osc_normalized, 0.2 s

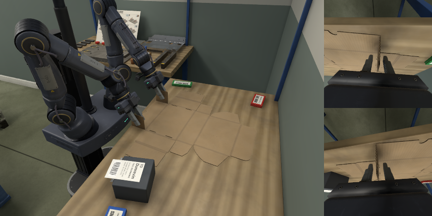R 350 -47 885, 54 1 -84, -1 100 0, 30. L 349 189 887, 54 0 -84, 0 100 0, 30. Base. Camera 805 -650 1471, -40 72 -57, 88 47 -3

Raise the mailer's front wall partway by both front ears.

[0.000, 0.000, 0.000, 0.000, 0.000, 0.000, 1.00, 0.000, 0.000, 0.000, 0.000, 0.000, 0.000, 1.00, 0.000, 0.000, 0.000]
